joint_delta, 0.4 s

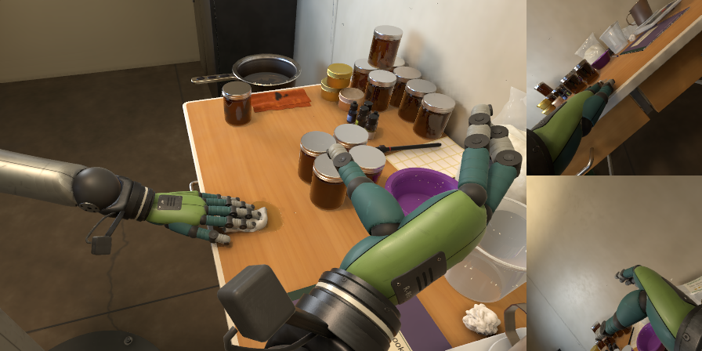R joints -7 42 -11 100 26 24 89, 538 -277 1001, 55 83 9, 75 -54 39, 96, tips 15 -12 123, 21 106 124, 4 106 125, -13 107 122, -28 104 102. L joints -10 -2 -27 80 -20 -14 15, 423 -26 630, 33 -15 -93, -85 38 -36, 32, tips 56 -104 74, 25 -145 95, 2 -155 99, -18 -145 97, -40 -121 88. Camera 314 -427 1181, 36 64 -68, 87 -49 1

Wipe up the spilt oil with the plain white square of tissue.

R501500499499500500500500 L553458503430490491495484t500500500i503506506m503506507r500501501l500501500
